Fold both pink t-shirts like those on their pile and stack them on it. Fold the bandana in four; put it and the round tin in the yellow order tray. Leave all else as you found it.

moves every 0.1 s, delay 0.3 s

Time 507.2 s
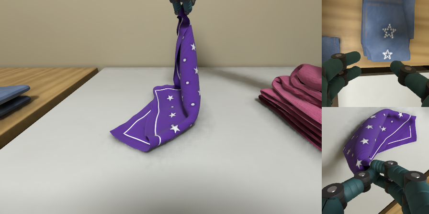C532 R512488336483598486438479424000t500497644i512501645m488502646e572466302 L402483287482597517500482598040t500530645i512472647m488473647e374417213 E500531

R509509509502500499500e509495499
R510510511502500499500e510493498
R512511513502500499500e510491498
R513514514502500499500e509493498
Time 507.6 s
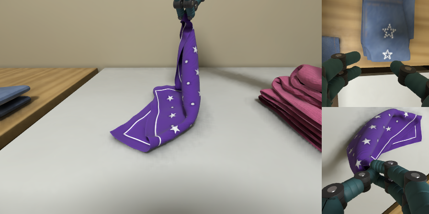C532 R514490339484598487438480424000t500497644i512501645m488502646e574465302 L402484287482597517500482598040t500530645i512472647m488473647e374417213 E500531

R513514514503500499500e509493498
R513514514503500499500e508494498
R513516514502500498500e505499498
R513515514502500498500
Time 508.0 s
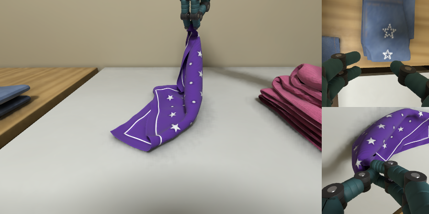C532 R519495345485598490438483423000t500497644i512501645m488502646e578462301 L402483287482597517500482598040t500530645i512472647m488473647e374417213 E500532

R513516514503500499500
R512516513503500499500
R512516513502500499500
R512517513502500499500
